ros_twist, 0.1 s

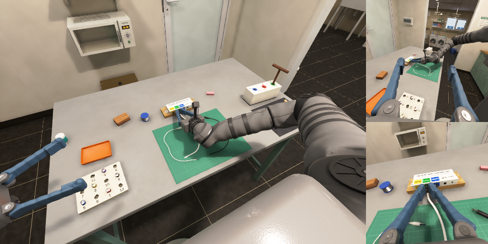R 627 -295 40, 94 -2 -33, -2 -100 0, 9. L 380 115 273, 26 -96 -7, -97 -26 -3, 124. Camera 90 -36 623, 60 -31 -74, -46 -89 0

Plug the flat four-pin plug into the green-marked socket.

right_twist: {linear: {x: 0.008, y: -0.001, z: 0.004}, angular: {x: 0.00, y: 0.00, z: 0.00}}
right_gripper: {position: 0.006}
left_twist: {linear: {x: 0.000, y: 0.000, z: 0.000}, angular: {x: 0.00, y: 0.00, z: 0.00}}
left_gripper: {position: 0.124}
